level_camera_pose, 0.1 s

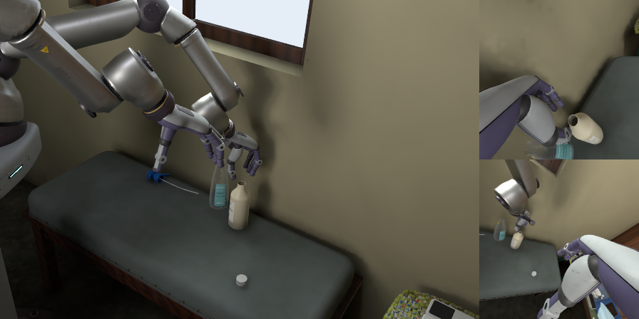R -71 571 891, 0 100 0, 90 0 44, 106, tips 16 -12 136, 28 115 137, 5 116 138, -18 116 134. L 68 805 1210, -1 100 0, -85 -1 -53, 44, tips 17 -21 137, 25 -81 138, 5 -82 138, -15 -83 134. Camera 989, 4 53 85, 100 -7 0
R482643473500600500590500544106t500500500i500500500m500500500r500500500 L517701552499600500415499447044t500500500i500500500m500500500r500500500

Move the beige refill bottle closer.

L517701553500600500415500448044t500501500r500501500
